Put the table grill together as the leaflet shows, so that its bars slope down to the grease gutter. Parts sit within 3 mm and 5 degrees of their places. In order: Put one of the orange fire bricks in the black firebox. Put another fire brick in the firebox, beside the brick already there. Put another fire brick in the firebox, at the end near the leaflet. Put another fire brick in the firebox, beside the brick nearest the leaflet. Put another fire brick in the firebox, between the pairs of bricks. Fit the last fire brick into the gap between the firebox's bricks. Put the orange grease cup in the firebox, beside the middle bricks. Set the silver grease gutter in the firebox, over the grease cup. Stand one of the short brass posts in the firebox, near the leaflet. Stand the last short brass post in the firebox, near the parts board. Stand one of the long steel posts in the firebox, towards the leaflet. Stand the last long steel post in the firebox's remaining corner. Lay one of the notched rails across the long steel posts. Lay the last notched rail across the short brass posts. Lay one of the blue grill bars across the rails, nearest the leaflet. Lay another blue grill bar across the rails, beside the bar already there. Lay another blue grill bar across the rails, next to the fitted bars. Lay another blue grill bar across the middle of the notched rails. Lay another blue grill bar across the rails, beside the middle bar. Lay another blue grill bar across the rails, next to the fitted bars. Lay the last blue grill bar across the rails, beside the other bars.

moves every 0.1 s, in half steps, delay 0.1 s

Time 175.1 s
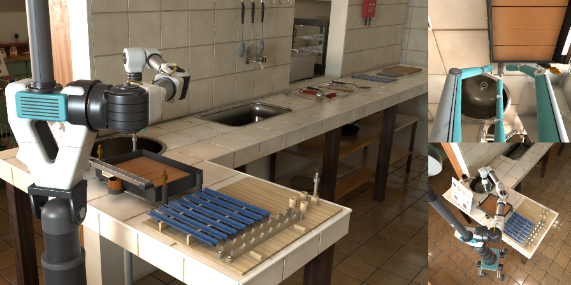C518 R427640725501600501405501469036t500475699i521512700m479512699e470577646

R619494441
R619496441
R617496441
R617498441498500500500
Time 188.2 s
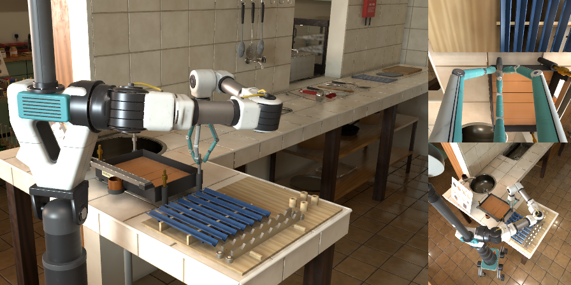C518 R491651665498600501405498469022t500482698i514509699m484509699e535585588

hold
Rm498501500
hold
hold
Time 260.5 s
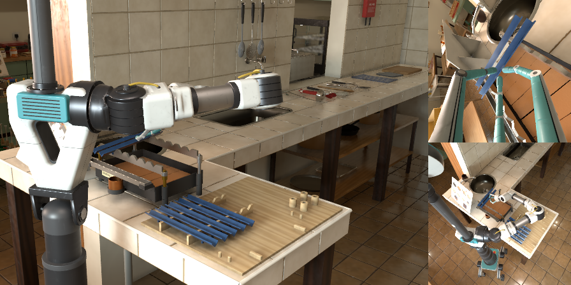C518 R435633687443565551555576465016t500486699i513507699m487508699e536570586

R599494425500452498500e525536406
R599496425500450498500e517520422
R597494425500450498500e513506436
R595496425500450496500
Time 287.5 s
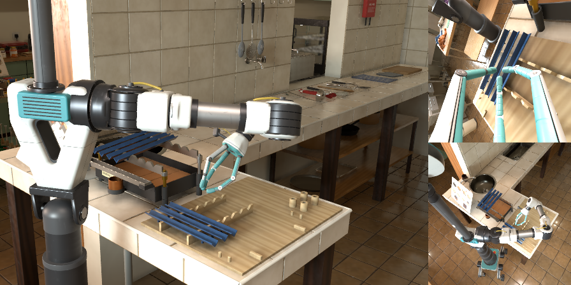C518 R497654607444570455552571547016t500486699i512507699m487507700e543580553

R498568498498482496500
R498540498
hold
hold
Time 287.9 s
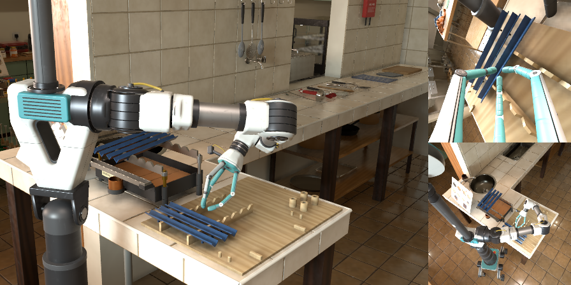C518 R498668606452570447547571552016t500486699i512507699m487507700e542583562

R496498498
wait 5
R498498500
hold
hold
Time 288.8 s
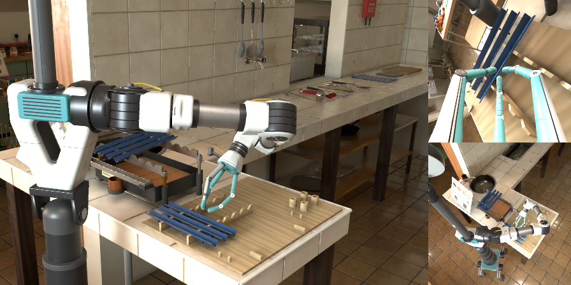C518 R498669606453570447547571552016t500486699i512507699m487507700e542583562

hold
R492514492
R486530484
R482538478
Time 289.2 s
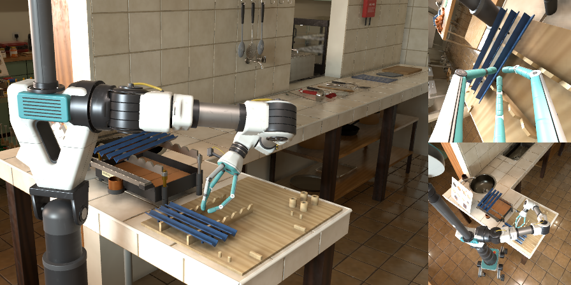C518 R498670606453570447547571552016t500486699i512507699m487507700e542583563

R480534478
R486520484502502500500
hold
R496500496
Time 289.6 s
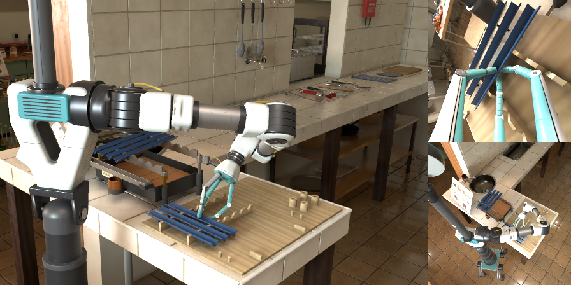C518 R495676603452570447547571552016t500486699i512507699m487507700e542585562

Rt500502500i498499500m503499500
Rt500504500i496498500m504498500
Rt500504500i496498500m504498500
Rt500504500i496498500m504497500
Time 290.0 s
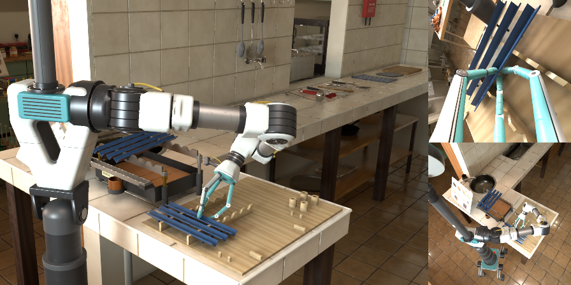C518 R495676603452571448548571552010t500488699i510506699m490506700e542585561

Rt500499500i496498500m504497500
Rt500499500i496498500m504498500
R498498500i496497500m505498500
Rt500503499i497498499m503498499
Rt500509497i491495495m510495495
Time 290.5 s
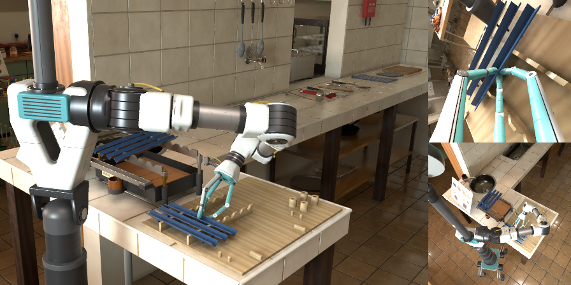C518 R495676603452571448548571552003t500488700i505503700m495503700e542585561

Rt500514495i485491492m516491492
Rt500514495i483491492m517491492
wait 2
R498476500
R498450500
R498422500500504500500
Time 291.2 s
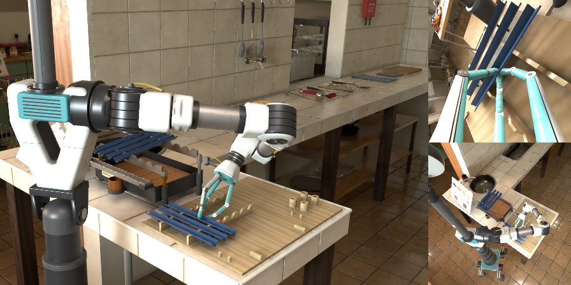C518 R495676603452571448548571552000t500492699i504503699m496503699e542585561

R498406498500508500500
R496400498500514500500
R496396500500518500500
R494398504500524500500
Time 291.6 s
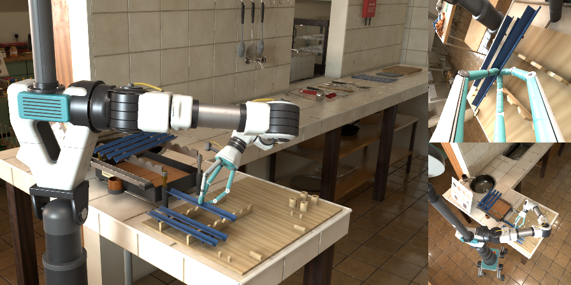C518 R495661603450571450550570551000t500492698i504503699m496503699e543581555

R490400508502530502500
R486404518502538502500
R480408526504542502500
R470420540502546502500
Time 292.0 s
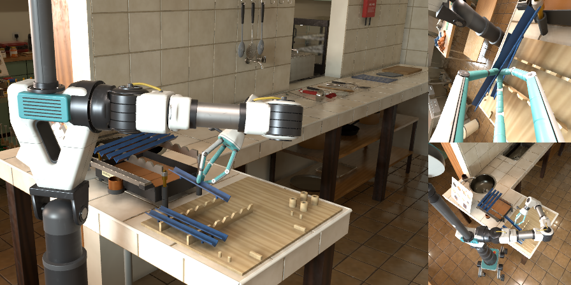C518 R493644605442572461558570542000t500492698i504503699m496503699e543578546

R462434552504548502500
R453454562502548504500
R449470568504548504500
R447484572504548504500
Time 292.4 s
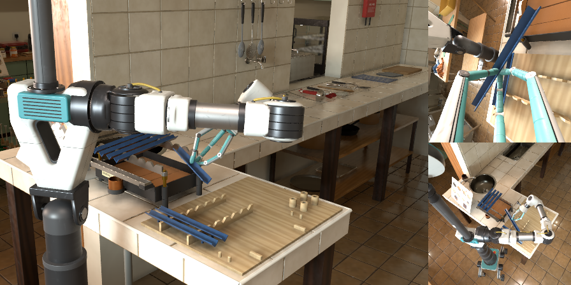C518 R487633615434572480567569526000t500492698i504503699m496503699e542577541

R445494573504550504500
R445496573504550504500
R445498573504550504500
R443498573506548504500
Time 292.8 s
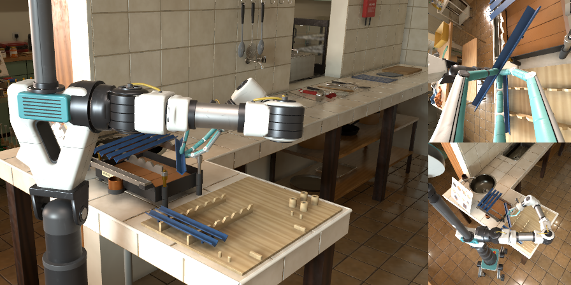C518 R478631630429571501570571507000t500492698i504503699m496503699e542577541

R443498573506548504500
R443496573506548504500
R443498573504548504500
R441498573504548504500
